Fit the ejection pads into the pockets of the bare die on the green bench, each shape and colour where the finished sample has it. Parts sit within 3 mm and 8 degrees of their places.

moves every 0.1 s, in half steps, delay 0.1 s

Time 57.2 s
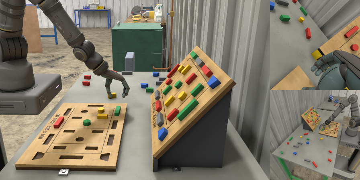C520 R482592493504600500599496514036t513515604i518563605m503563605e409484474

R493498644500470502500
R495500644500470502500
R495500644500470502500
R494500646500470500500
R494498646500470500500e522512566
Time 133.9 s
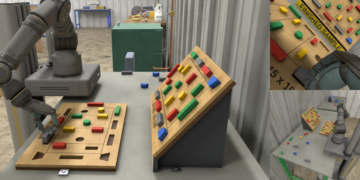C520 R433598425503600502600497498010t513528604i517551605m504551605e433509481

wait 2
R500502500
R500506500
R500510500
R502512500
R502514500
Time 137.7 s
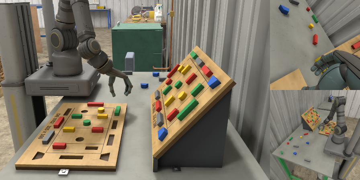C520 R489591493503600496594499533036t513515604i518563605m504563605e439481522

R585500618498484498500
R585500618498482498500
R583500618498482498500
R583500620498482498500
R583498620498484498500
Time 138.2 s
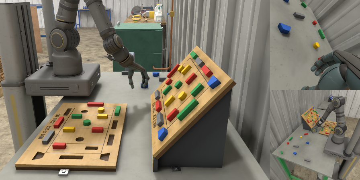C520 R507591517504600495589499545036t513515604i518563605m504563605e443481528

R581498620498484498500
R581498620498484498500
R579500622498482498500
R579500622500482498500
R579498622500482498500
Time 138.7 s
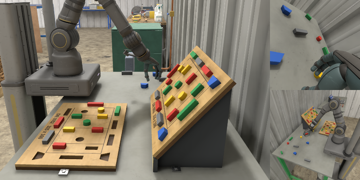C520 R524591543505600493583499556036t513515604i518563605m504563605e453485532

R577498622498484498500
R577498622498484498500
R577498624498484498500
R575498624498482498500
R575498624498482498500e540552587
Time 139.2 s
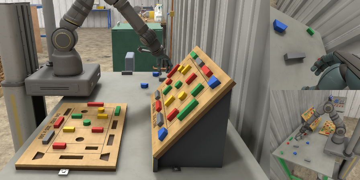C520 R541591569507599492576500565036t513515604i518563605m504563605e464493544

R573498624498484498500e536560589
R573498624498484496500e534570587
R571498624498484496500
R571500624498484496500
R567508620498484498500
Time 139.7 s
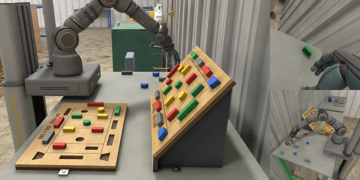C520 R556591595509599491567500574036t513515604i518563605m504563605e472508562

R561518613500484498500
R544530585500488498500
R529536553500492498500
R515528524
R508514508502498498500
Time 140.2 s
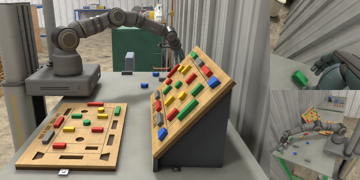C520 R566596615510599491560501580036t513515604i518563605m504563605e478530569

hold
hold
hold
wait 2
R498498496
R498498494
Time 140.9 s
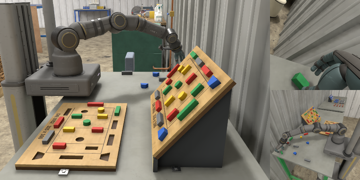C520 R567598616511599492559500580036t513515604i518563605m504563605e478530568

hold
hold
hold
R498512498t500503500i500498500m500498500
R498524500t500505500i500495500m500495500
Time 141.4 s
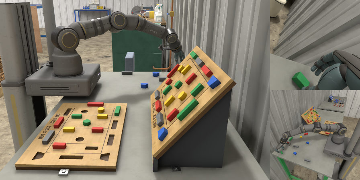C520 R567598615511599492559500580036t513515604i518563605m504563605e478530568

R500532500500498502500
R500528500t500504500i500495500m500495500
R500520498t500504500i500496500m500495500
R500512498t500504500i500496500
Rt500504500i500496500m500495500
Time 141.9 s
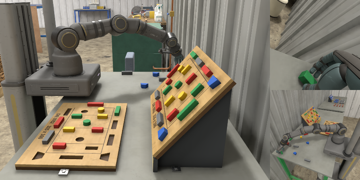C520 R567603616511599492559501581021t513522604i518556605m504555605e479534568

Rt500504500i500495500m500495500
Rt500504500i500495500m500495500
R500496496t500504500i500495500m500495500
R498480496t499500500i500498500m500499500
R496458492500502500500t500506498i500497499m500499499
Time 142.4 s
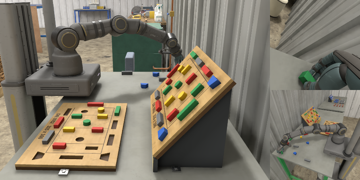C520 R567603615511599492559501581013t513524605i518551606m504550606e479533568

R483432478500512498500t501513496i500493497m500497498
R465420455500524498500t502517494i499491496m500495497
R442430427500534500500e432360502
R426454402500542500500i499490497m500494498e424366490
R417478388500544502500e425384480
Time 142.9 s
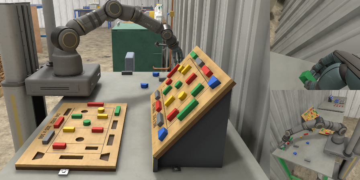C520 R559590606510599490571500570010t513527604i517550605m504550605e470511568

R415492380500546502500i500489496e429404472
R417498376500546502500t501514496e435420470
R421500372500548500500
R423500372500546500500
R427500370498546502500
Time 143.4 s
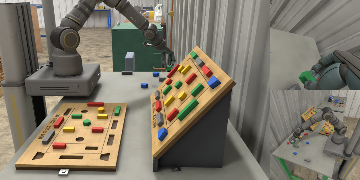C520 R543589583507599488589499546010t513527604i518549605m503550605e459495562

R429502368498546502500
R431502368498548502500
R435502366500548500500
R437502365500548500500
R441502365500546500500
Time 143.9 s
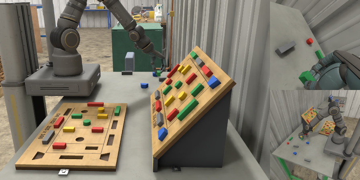C520 R527589553502599487599499510010t513527604i518549605m503549605e447485553

R441502365498546502500
R443502363498546502500
R445502363498546502500
R447502361500546500500
R449502361500546500500
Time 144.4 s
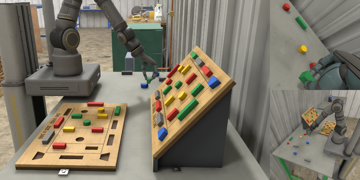C520 R516589528498599487598500481010t513526604i518549605m503549605e442482549

R449500361500548500500
R449500361498546502500
R449500363498546502500
R451502361498546500500
R451500361500546500500
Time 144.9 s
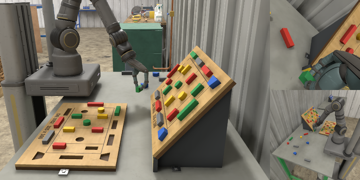C520 R503589496493599489584500446010t513527604i518549605m503549605e442481541

R451500361500546500500
R451500361500546500500
R451502363498546500500
R451502363498546500500
R449500363498546502500
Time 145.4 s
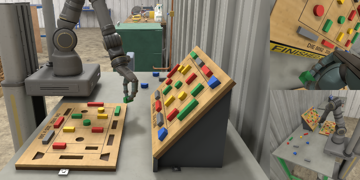C520 R493589467490599492562500421010t513526604i518549605m503549605e450484534

R449500363500546502500
R449500363500546500500
R447500363498546500500e575558458
R447500363498546500500e579570456
R447500365498544500500e577582450
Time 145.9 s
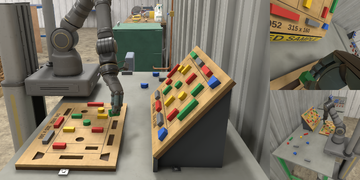C520 R481589439487599496532500405010t513526604i518549605m503549605e465494525

R445502367498544500500e567590438
R445514373498544500500
R449528383498542500500
R464542415500534500500
R477546449500524500500
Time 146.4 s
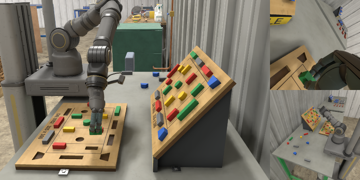C520 R470593413486599500502500400010t513526604i518549605m503549605e476514511

R489536478500514500500
R496518494498506500500
Rt500516495i499491497
hold
hold
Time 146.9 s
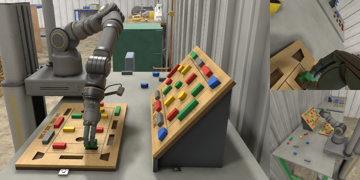C520 R469597411486599501496500400010t513527604i517550605m503550605e477519508

hold
hold
R502500500
R502500502
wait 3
R500502500504496498500
R502504502506492498500
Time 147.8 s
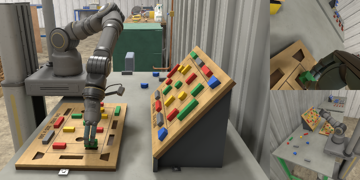C520 R469597411486599501496500400010t513527604i517550605m503550605e477519508

R500506502
R502508502
R500510500
R500512500
R500516500
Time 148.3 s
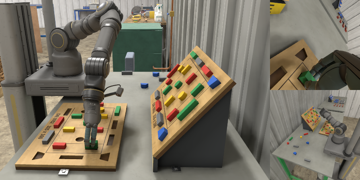C520 R469599411487599502499502400010t513527604i517550605m503550605e476518507

R502518500
R500518500
R500518500
hold
hold
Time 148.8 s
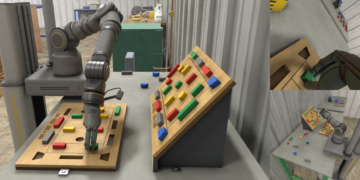C520 R469602411487599502499502400010t512527604i517549605m503549605e476519506

hold
R502504500t501508498i500495499m500498499
R502498500t501500500i500499500m500499500
R502496500t500499500i500501500m500501500
Rt500499500i500502500m500502500
R500494500t500499500i500502500m500502500
R500488500t500498500i500503500m500503500
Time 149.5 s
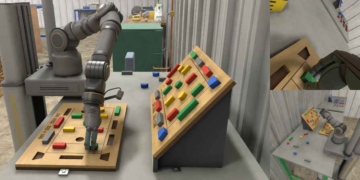C520 R469601411487599503499503400014t512524605i517552606m503552605e476518506

R502474504t500492500i500509500m500509500
R506458514t500490500i500511500m500511500
R519450544500500498500t500493500
R532452577500498498500
R543466607e514460604
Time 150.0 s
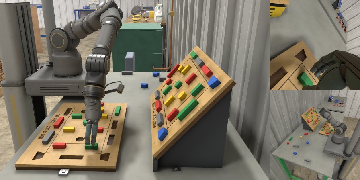C520 R470595413487599502499502400033t512516605i517562606m503562605e476515510

R549480625500498498500e513468618
R551492633500498498500i501500500e509478624
R551498637500498496500e501486628
R549500637500496498500e495496630
R549500637502496498500e487504632
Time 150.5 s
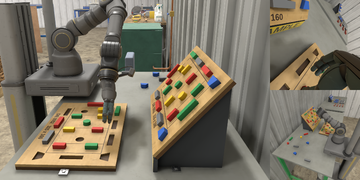C520 R481591441490599501501501400036t512515605i518563606m503563605e478508539

R549500637
R547500637500498498500
R547500637500498498500
R547500637500498498500
R549500637500498498500
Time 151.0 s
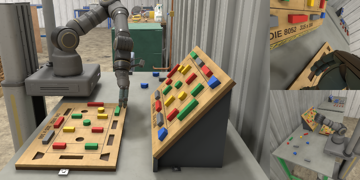C520 R492591470492600501504501400036t512515605i518563606m503563605e471512567

R549500637500498498500e435546610
R551500637502496496500e428548598
R551500635e428546584
R551502635502496498500
R551500635500498498500
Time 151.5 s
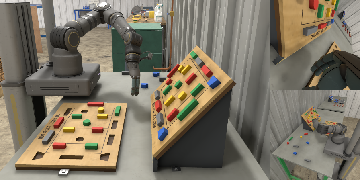C520 R502591499494600501506501400036t512515605i518563606m503563605e457522588

R551500633500498498500
R553500633500498498500
R555500633500496498500
R557500633502496496500e468534521
R559500631e480532514
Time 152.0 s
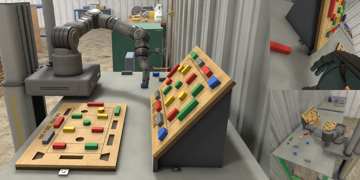C520 R514591528495600500508500400036t512515605i518563606m503563605e446529596

R559500631502498496500
R561500631500498498500
R563500629500496498500
R565500626500496498500
R567502624
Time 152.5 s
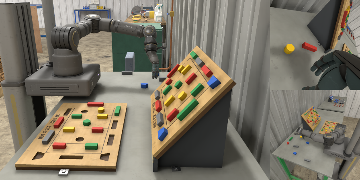C520 R527591556498600499510499400036t512515605i518563606m503563605e447535596

R567508620502498496500
R565518610502498496500e561532473
R552528583e553534473
R533536553502498498500e540530479
R517528526e522522489
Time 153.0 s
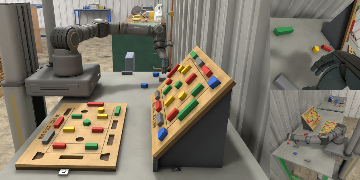C520 R540594579500600499511499401036t512515605i518563606m503563605e458541591

Re510512496
hold
R502500498
hold
hold
hold
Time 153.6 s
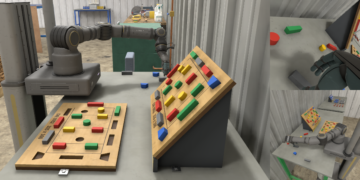C520 R541597581500600500511500401036t512515605i518563606m503563605e459542591

hold
hold
R500498496
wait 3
R500512500t501504500i500496500m500497500
R500526502t501506500i500494500m500495500
R500532502i500494500m500495500
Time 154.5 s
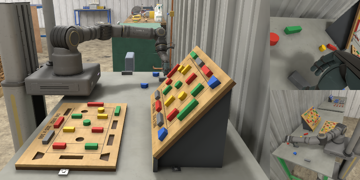C520 R541598581500600500511500401032t512516605i518561606m503562605e459543591

R500530500t500505500i500494500m500495500
R500522498t500505500i500494500m500495500
R500514498t500505500i500494500m500495500
Rt500505500i500493500m500495500
Rt500505500i500493500m500495500
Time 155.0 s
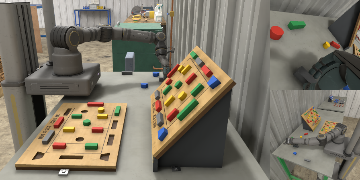C520 R541603581500600500512500401018t513523605i518553606m503555605e459545590

Rt500501500i500498500m500495500
R500498498m500495500
R500482498502500500500t500507498i499493498m500499499
R500462494504498500500t501514496i499489497m500498498
R497436474512490500500t501520493i499487495m500496497
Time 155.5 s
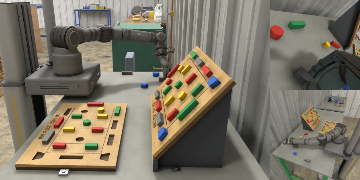C520 R541602581500600500512500401012t513525605i518549606m503550606e459544591

R493422448520480500500i499487495
R484432414526472499500t502518494
R473452389528466501500t503518494m501495498e458414505
R463476371528464501500e470414493
R455490363526462503500e485410476
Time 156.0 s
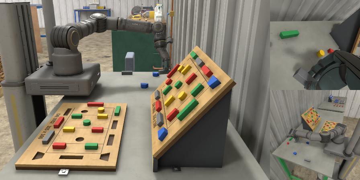C520 R539590570499599514526514404010t512526605i518548606m503550605e452530593

R445498363524460503500e497404462
R437502367522460505500
R431502372518460506500
R429500376514462506500
R425500378512462506500
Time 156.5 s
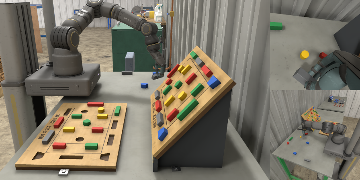C520 R526589540489594531552532421010t512526605i518548606m504550605e453506581

R423500382508462506500e518428410
R423500382504460504500e514438410
R423500384502460502500e510446410
R421500384498462500500e504450406
R421500384496462496500e498456404
